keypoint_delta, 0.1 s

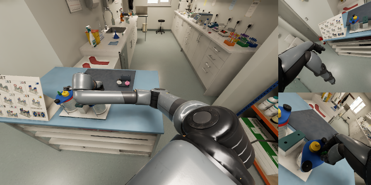R -262 463 438, 0 100 1, -2 -1 100, 6, tips 16 35 123, 25 59 125, 6 55 124, -13 41 63. L -577 226 -125, 0 100 0, 62 0 -79, 96, tips 17 13 122, 29 -106 123, 6 -107 125, -18 -107 121. Base. Head -38 45. Camera 630, 0 71 71, 100 0 0

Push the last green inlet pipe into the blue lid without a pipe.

R500512500501500505501500494t503522491i499487495m500491495r500500497 L500500500 B500500500 E500500
